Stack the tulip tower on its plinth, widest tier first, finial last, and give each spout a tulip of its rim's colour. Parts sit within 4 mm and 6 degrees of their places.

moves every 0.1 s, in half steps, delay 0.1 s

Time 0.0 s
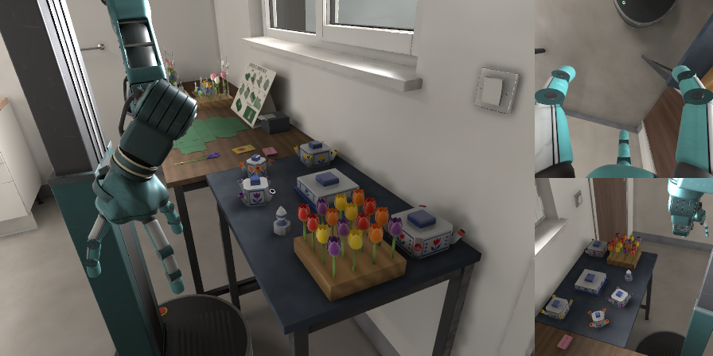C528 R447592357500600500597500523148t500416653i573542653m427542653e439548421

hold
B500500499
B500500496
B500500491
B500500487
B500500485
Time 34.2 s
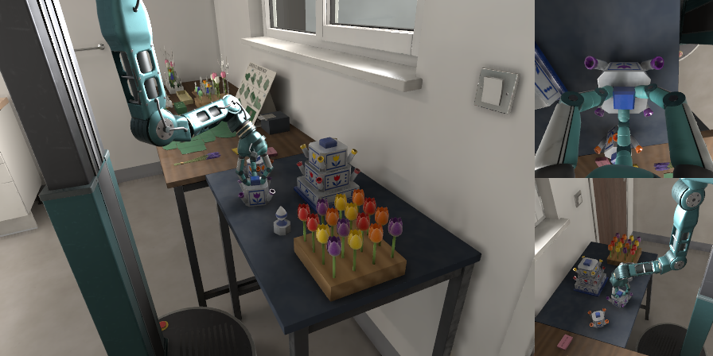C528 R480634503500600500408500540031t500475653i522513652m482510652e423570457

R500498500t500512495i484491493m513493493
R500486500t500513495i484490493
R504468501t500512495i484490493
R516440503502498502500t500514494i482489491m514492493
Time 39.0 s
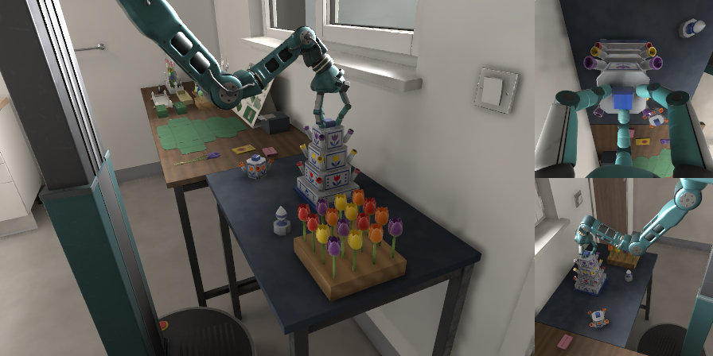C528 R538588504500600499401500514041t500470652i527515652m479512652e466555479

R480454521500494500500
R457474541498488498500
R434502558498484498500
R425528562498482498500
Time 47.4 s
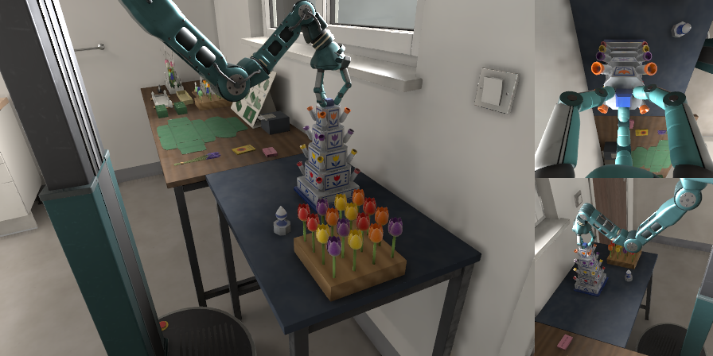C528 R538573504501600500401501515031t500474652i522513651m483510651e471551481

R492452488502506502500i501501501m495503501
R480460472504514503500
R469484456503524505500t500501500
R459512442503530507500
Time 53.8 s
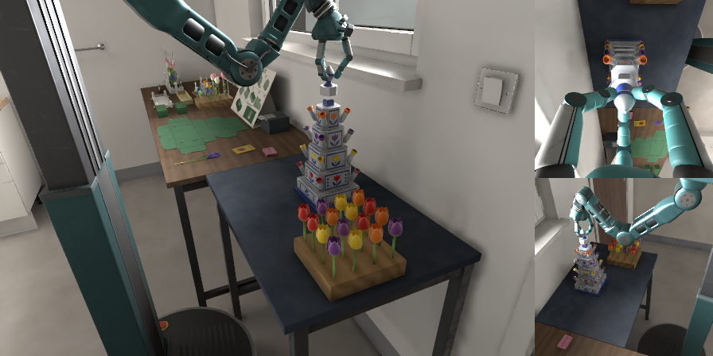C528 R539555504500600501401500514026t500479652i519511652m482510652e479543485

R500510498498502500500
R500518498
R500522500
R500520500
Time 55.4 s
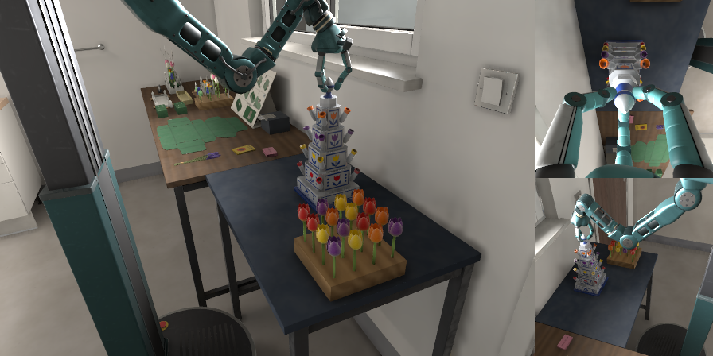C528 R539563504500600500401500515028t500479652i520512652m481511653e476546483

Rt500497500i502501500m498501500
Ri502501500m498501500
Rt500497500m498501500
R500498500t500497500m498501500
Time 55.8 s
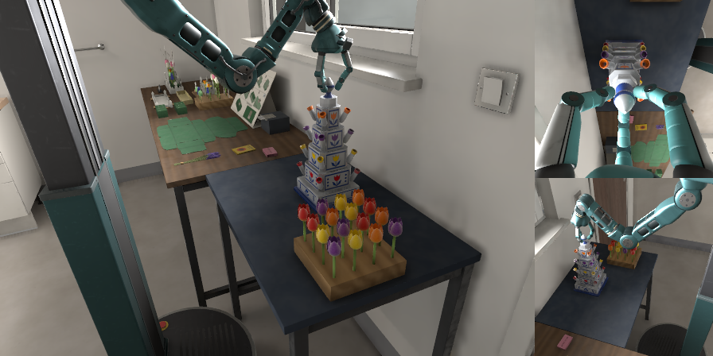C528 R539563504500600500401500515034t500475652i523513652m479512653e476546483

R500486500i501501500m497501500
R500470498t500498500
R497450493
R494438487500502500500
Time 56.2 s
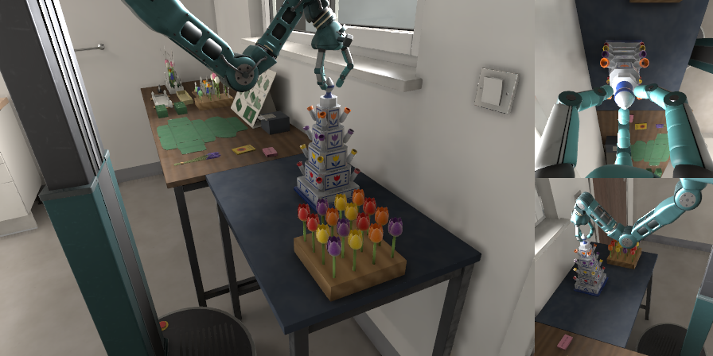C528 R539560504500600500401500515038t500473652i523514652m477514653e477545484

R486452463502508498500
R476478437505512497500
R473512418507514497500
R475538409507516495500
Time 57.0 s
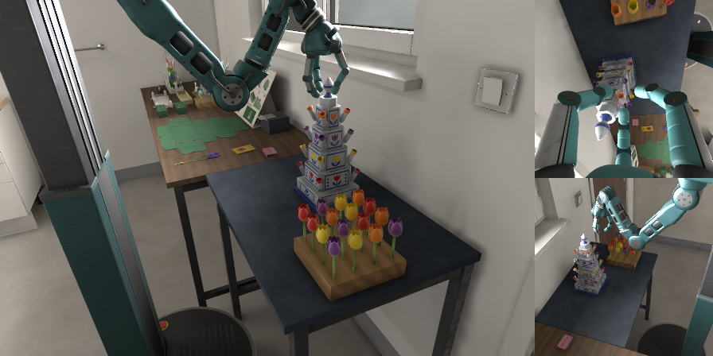C528 R530562474508599507406505535039t500472653i524514652m476514653e466558465

R478564415501518492500
R475566417503518492500
R475566417502520490500
R473568416500520490500
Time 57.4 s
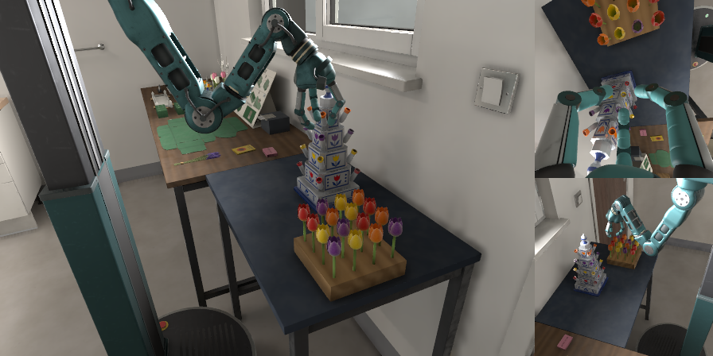C528 R526575457514599508411509546039t500472653i524514652m476514653e454564458

R473568418500522490500
R475570421498522489500
R474572423496522489500
R474572425494524487500
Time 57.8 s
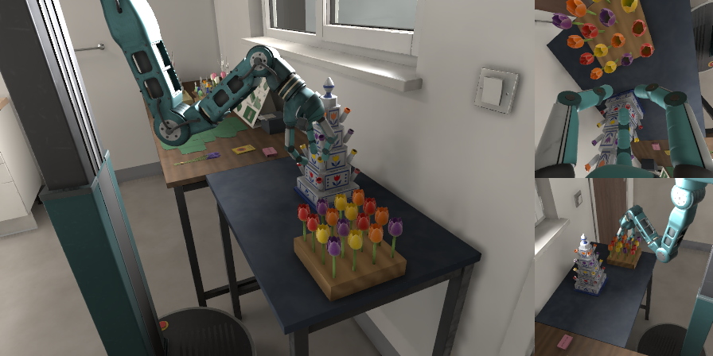C528 R520592437523597504422516561039t500472653i524514652m476514653e433570455

R473570429492524487500
R476564435492522488500
R484548453493518491500
R490530472495512495500
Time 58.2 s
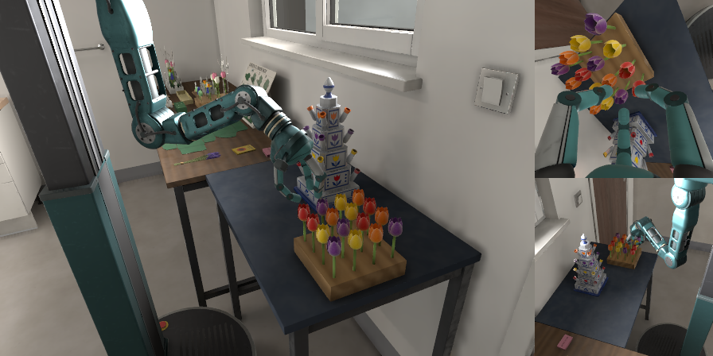C528 R514607422532595495436525572039t500472653i524514652m476514653e423570457

R496514489
hold
R500500500
hold
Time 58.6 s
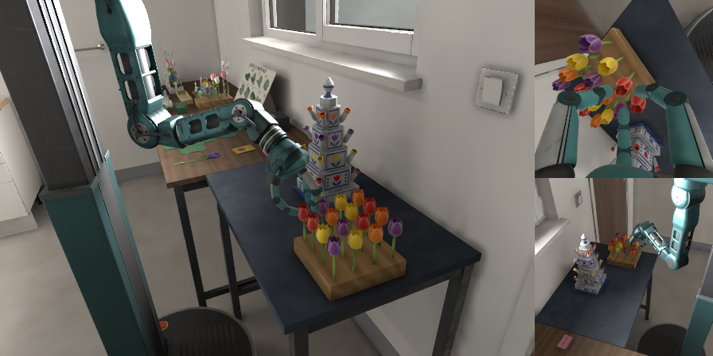C528 R514609419533594493439527574039t500472653i524514652m476514653e422570457

R500502500
R504512499
R509526497
R513534496498500498500
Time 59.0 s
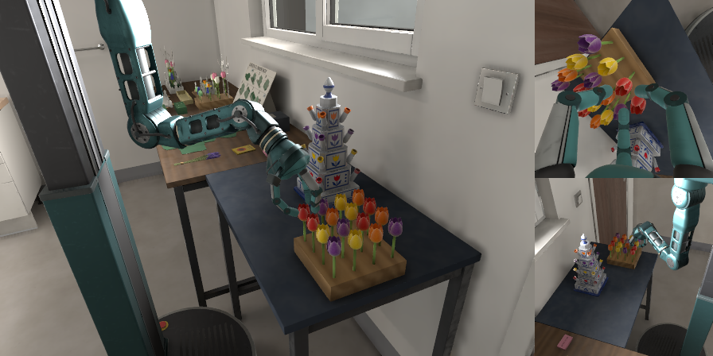C528 R514611419533594493438527574039t500472653i524514652m476514653e422570457

R515538496t500503500i498499500m503498500
R512534498500500500500t500505500i496498500m505497500
R508524499t500505500
R504512499t500505500i496497500m505497500
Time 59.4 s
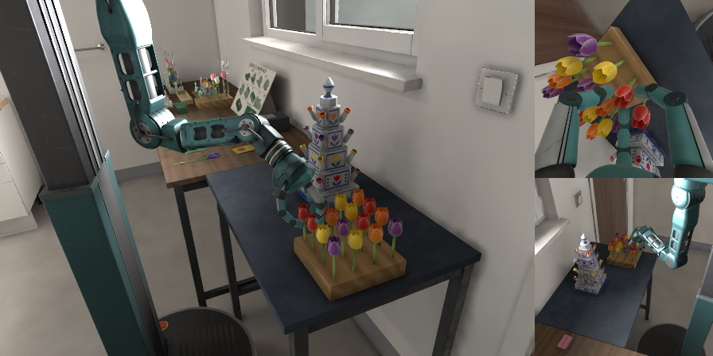C528 R517619418533594492439528574033t500475653i522513653m479512653e424570456

Rt500505500i496497500m505497500
R500500500t500505500i496497500m505497500
Rt500502499i497498499m503498498
R498498500i497498498
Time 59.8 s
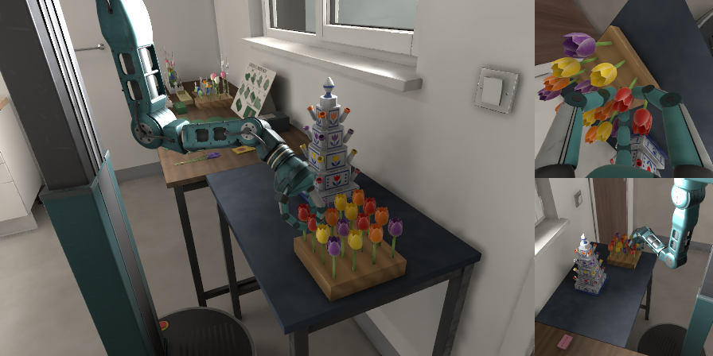C528 R517620418534594492439528574027t500479653i519511653m482510654e424570456

R500488500t500502498
R500470500
R500450500
R498438502
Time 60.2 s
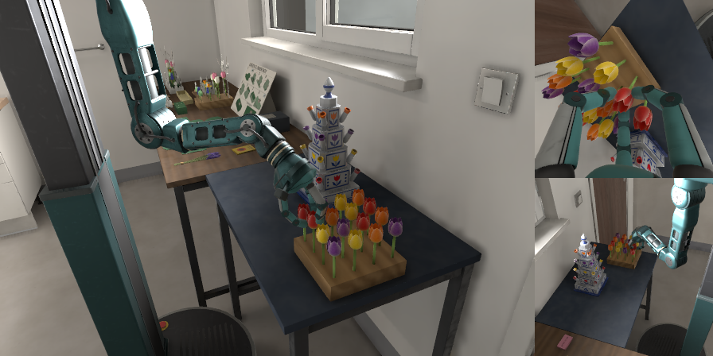C528 R517615418533594492439528574026t500479652i519511652m482510652e424570456

R482446501499498504500
R463464506499494506500
R445482523500492510500
R438492544502488512500
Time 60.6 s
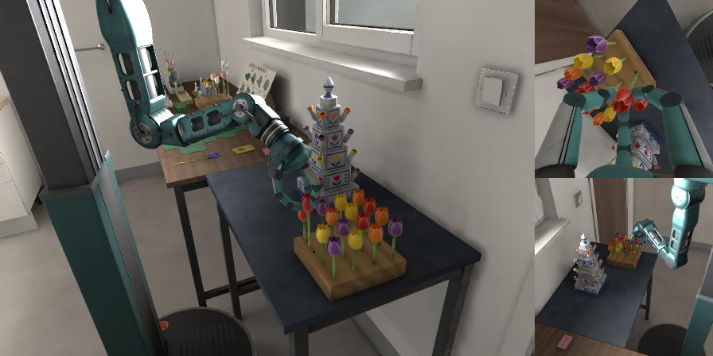C528 R513606419532595492437527572026t500479652i519511652m482510652e422570457

R461498566505486509500
R495502580507484505500
R535502581508484503500
R566500576508484501500
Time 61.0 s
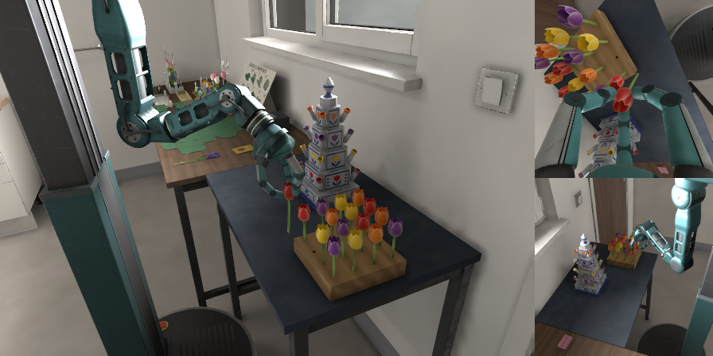C528 R505605433526597498428521566026t500479652i519511652m482510652e415570458

R580500570506486499500
R579500564507488497500
R559498548505490497500
R537498533502494498500
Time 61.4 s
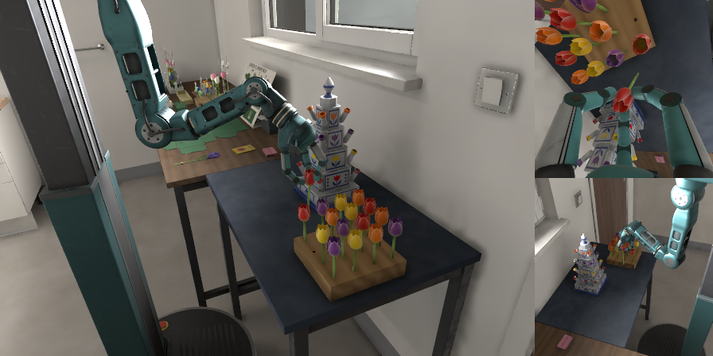C528 R521605448526596505421518559026t500479652i519511652m482510652e428570456

R518498515
hold
hold
hold
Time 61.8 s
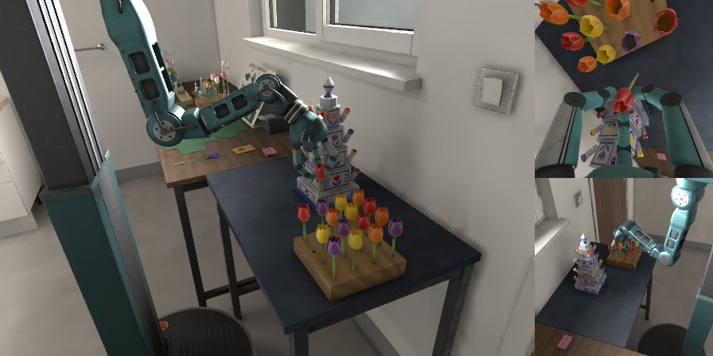C528 R526605453526596506420518557026t500479652i519511652m482510652e433570457

R500500500
B501500500
B509500500
B522500501
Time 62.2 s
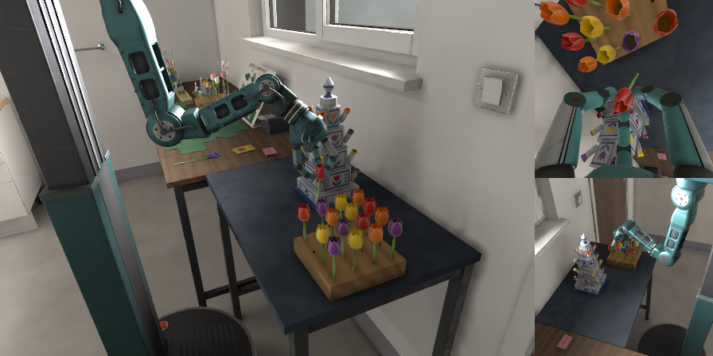C528 R526604453527596507420518557026t500479652i519511652m482510652e434570457

B530500501
B526500500
B513500500
hold
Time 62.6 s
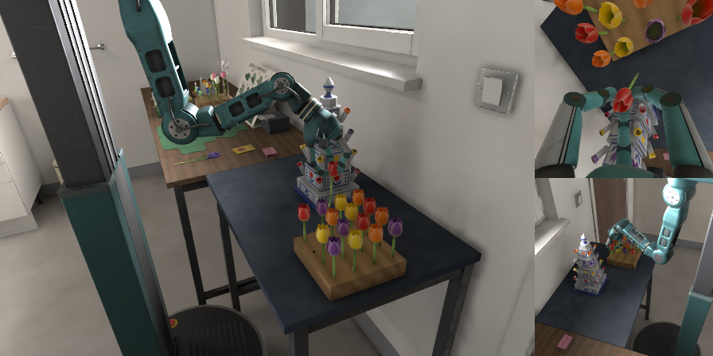C528 R537605456526596507420518557026t500479652i519511652m482510652e443570459

hold
hold
hold
hold
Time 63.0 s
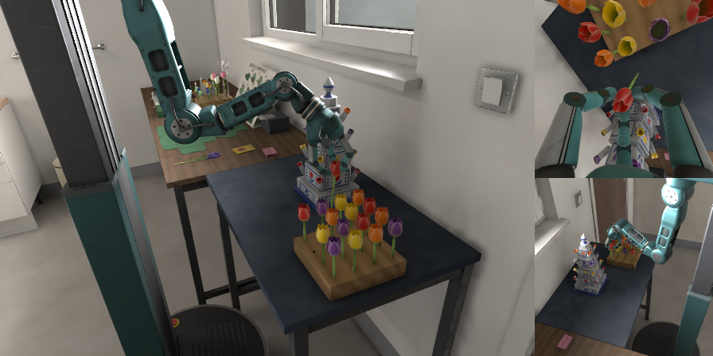C528 R535604455527596507420519557026t500479652i519511652m482510652e443570460

hold
hold
hold
hold
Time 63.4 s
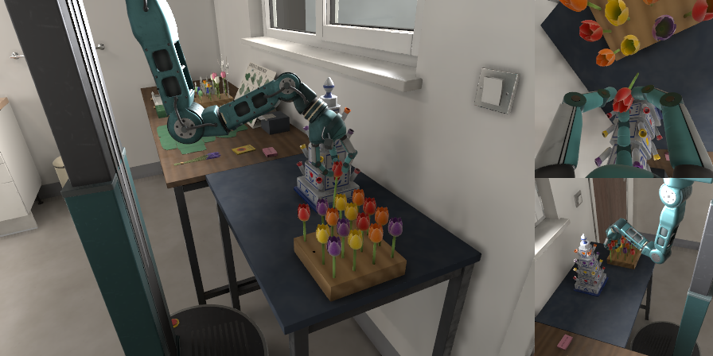C528 R537605456526596507420518557026t500479652i519511652m482510652e443570460

R490494511500498500500
R486492526498496500500
R474486548494494501500
R459478566492492501500
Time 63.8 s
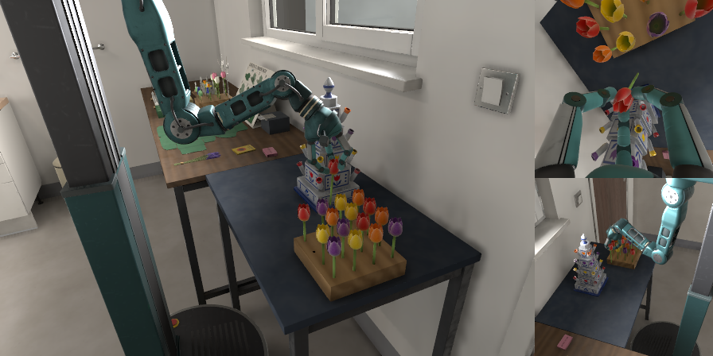C528 R534603459527596506419519555026t500479652i519511652m482510652e441570460

R446470580494490501500
R441468585494488501500
R445468586492488501500
R451468589492488501500
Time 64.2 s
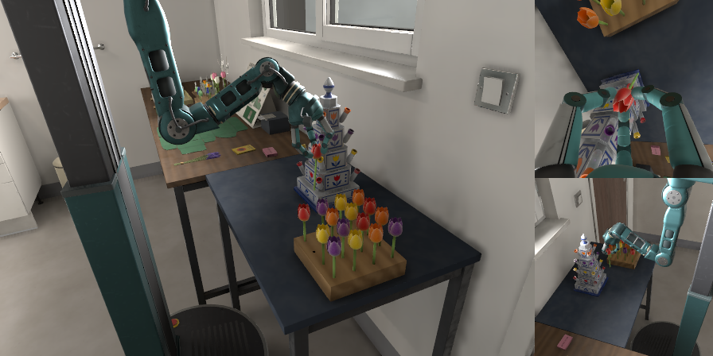C528 R522597477526596502415522547026t500479652i519511652m482510652e436570461

R454468592492490501500
R456466594490490500500
R460466597489490502500
R467472600489490502500
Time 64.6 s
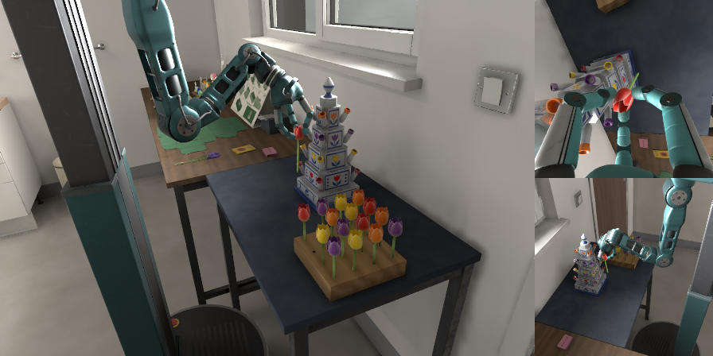C528 R514590494527596497412526540026t500479652i519511652m482510652e439570464

R487480603489490502500
R509490603487490504500
R537500595487490506500
R560510587487490506500
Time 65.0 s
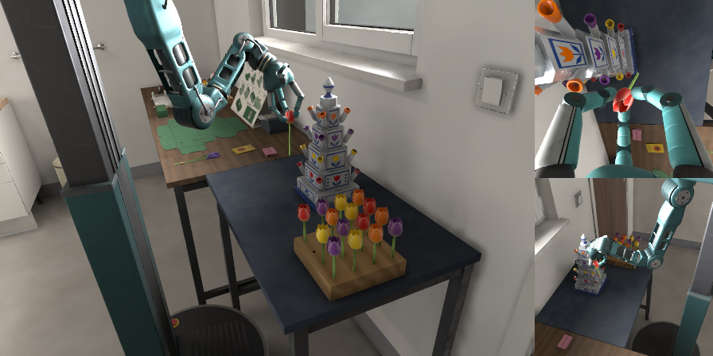C528 R511586519526596489409528529026t500479652i519511652m482510652e450565484

R577516574489490506500
R587520559489490506500
R595522548489490506500
R598522543489488506500
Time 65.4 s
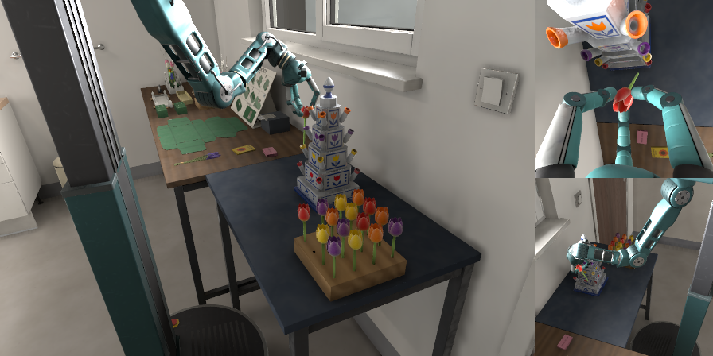C528 R526589532522596481406526521026t500479652i519511652m482510652e460558495

R596520534491488507500
R589518523491488507500
R567514511493490503500
R542508503498492502500
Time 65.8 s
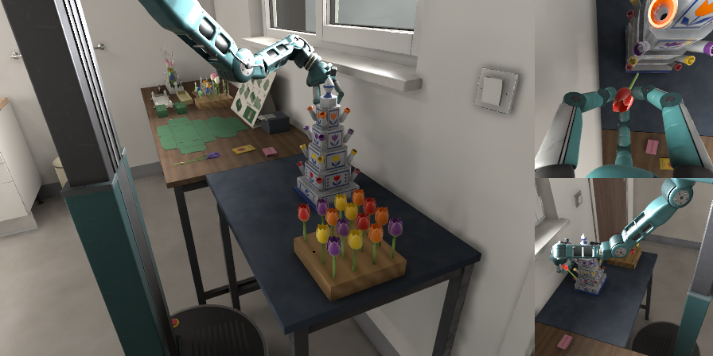C528 R548594540518595474403521510026t500479652i519511652m482510652e477540508

R518504499
R504500499
hold
hold
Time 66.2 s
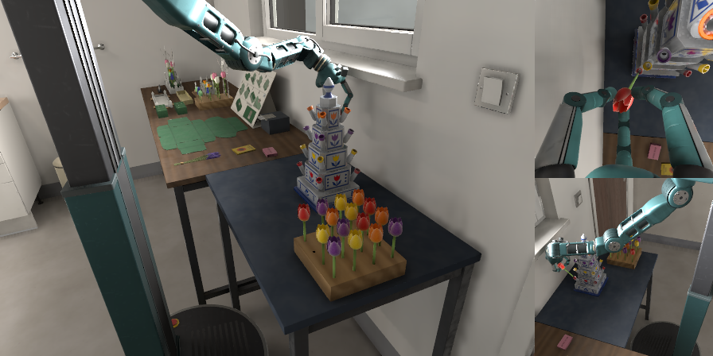C528 R551594540518595474402521507026t500479652i519511652m482510652e479538509

hold
hold
R502500498
R502500498
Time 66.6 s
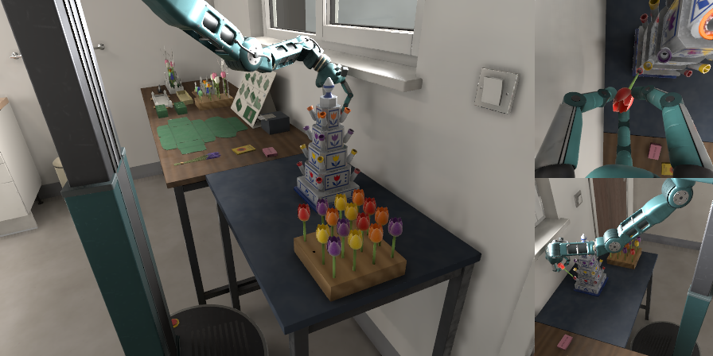C528 R551594541518595474403521507026t500479652i519511652m482510652e479538508

hold
hold
R498508498496500501500
R497520495494500501500
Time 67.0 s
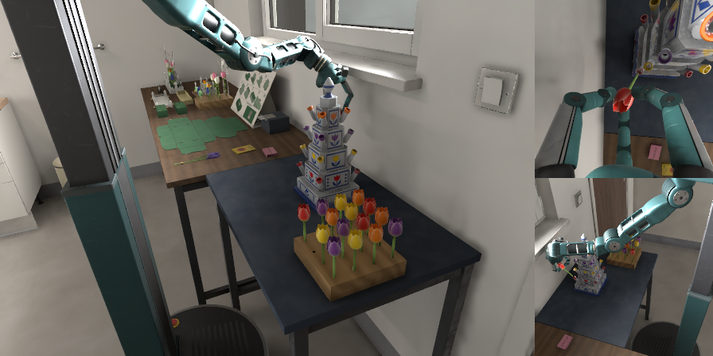C528 R552594540518595474403521507026t500479652i519511652m482510652e479538508

R495528491
R496532487
R494534485
R496530485
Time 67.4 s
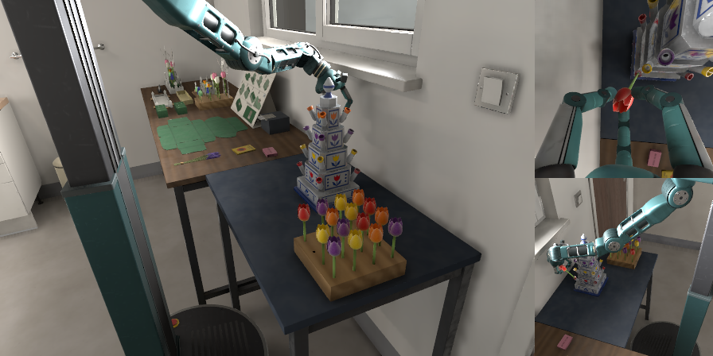C528 R551601538518594471402521507026t500479652i519511652m482510652e479538508

R499526492496500501500
R500520498493500503500
R499510504496500501500
R500504502
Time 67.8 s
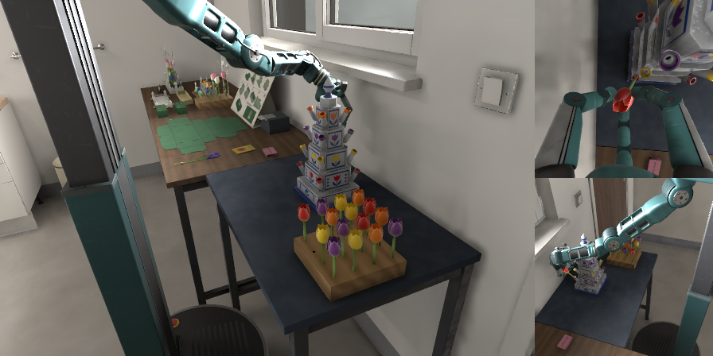C528 R550606537517593468402520506026t500479652i519511652m482510652e481535510

hold
hold
hold
hold
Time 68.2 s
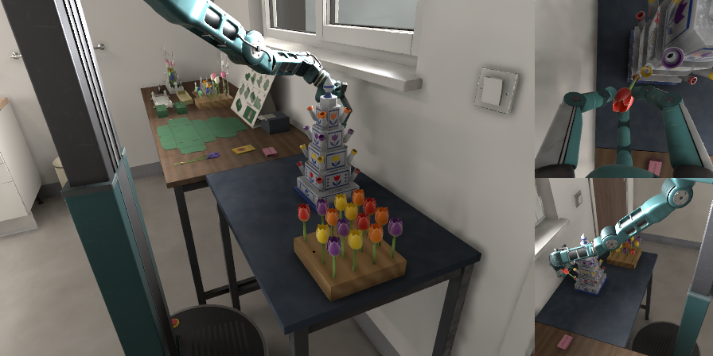C528 R550606537517593468402520506026t500479652i519511652m482510652e481534511

Rt500501500i499499500m502499500
Rt500499500i499500500m501500500
Ri501501500m499501500
Rt500498500i502501500m498501500
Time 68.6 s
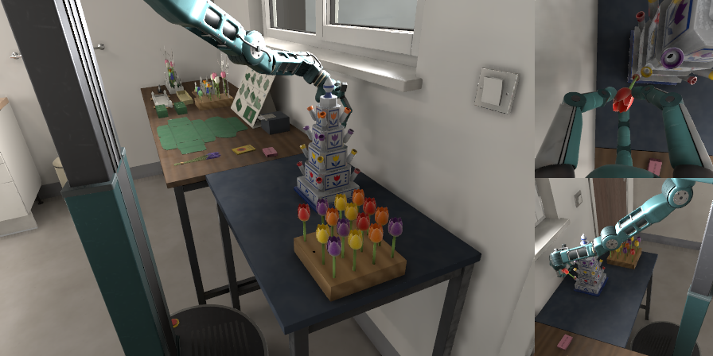C528 R550606537517593468402520506027t500479652i519511653m482511653e481534510

Rt500498500i502501500m498501500
Rt500497500i502501500m498501500
Rm497501500
Ri501501500
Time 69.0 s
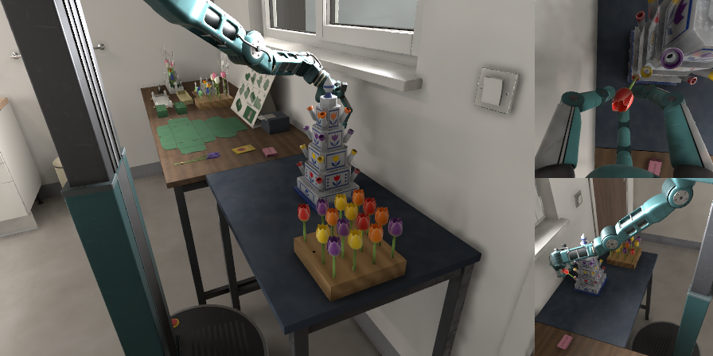C528 R550606537517593468402520506032t500475652i521512653m479512653e481534510

R498492502t500497500i503502500m497502500
R495480505
R490462511i502501500
R483442515500502498500
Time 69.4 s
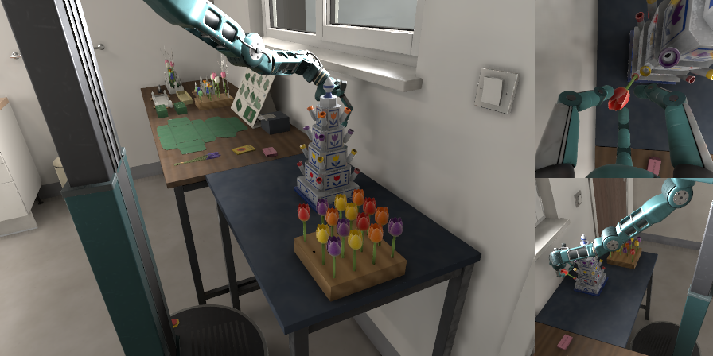C528 R550604537517593468402520506038t500473652i523514653m477513653e480536510

R464440508501508494500
R440454492502518488500
R423472475503526484500
R413482465505530481500
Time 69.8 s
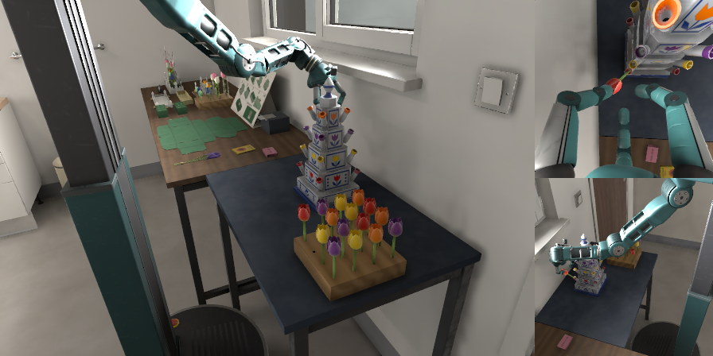C528 R542593539520593468404525513039t500472652i524514653m476514653e473543508

R406486456508532479500
R405488450509532481500
R412494443511532484500
R424500433515532484500
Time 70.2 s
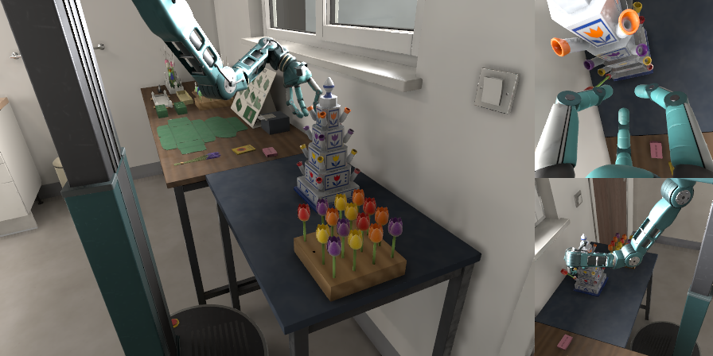C528 R523589530526591469414537535039t500472652i524514653m476514653e458556499

R442508423516532487500
R462516413516532487500
R486522404516532488500
R505524399516530490500
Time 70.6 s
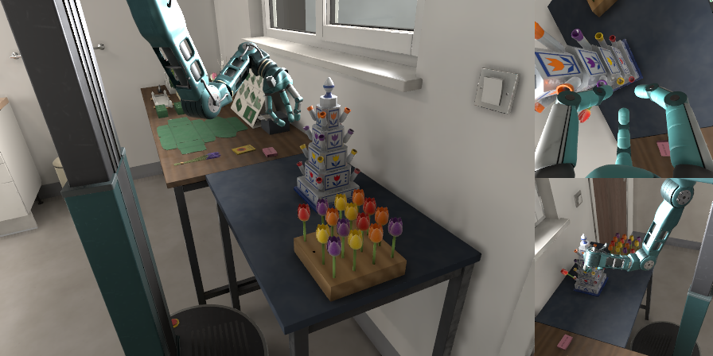C528 R509591511530592475432539562039t500472652i524514653m476514653e447566481

R517526397516530490500
R525528397516528490500
R529528397516528490500
R533528400514528490500
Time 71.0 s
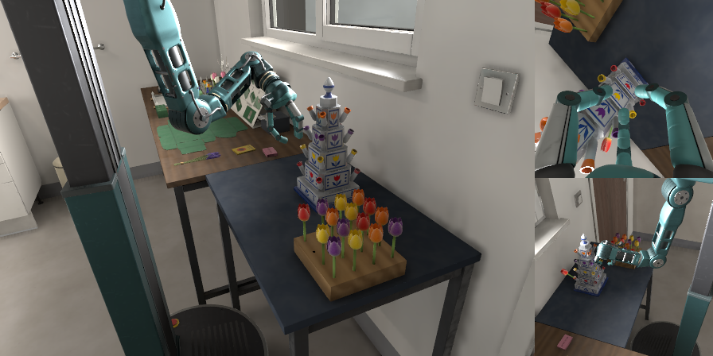C528 R512596491532593480447535578039t500472652i524514653m476514653e443569470

R535526400512530490500
R537526403512530488500
R539528403510532488500
R542526404509532485500
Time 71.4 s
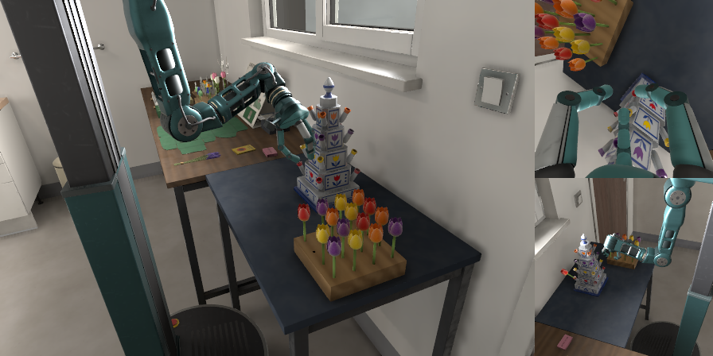C528 R520602470535592483469528591039t500472652i524514653m476514653e439570463

R544526408507530485500
R543526414504530487500
R534520429504524488500
R524512453501516492500
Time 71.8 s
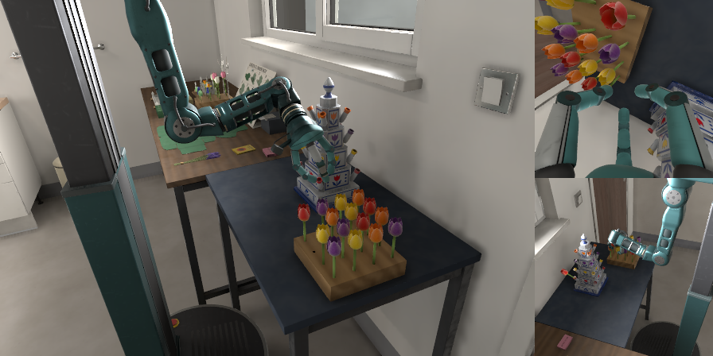C528 R530608447540589479496524597039t500472652i524514653m476514653e443570461

R514506476499510496500
R506502491
hold
hold
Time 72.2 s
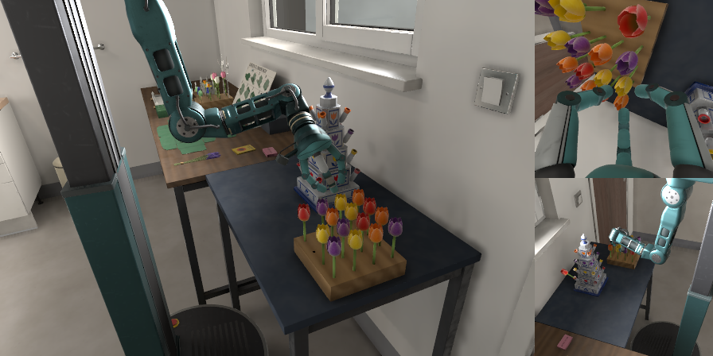C528 R532610442541588477503524597039t500472652i524514653m476514653e444570461

hold
R507512497
R513526494
R518536491
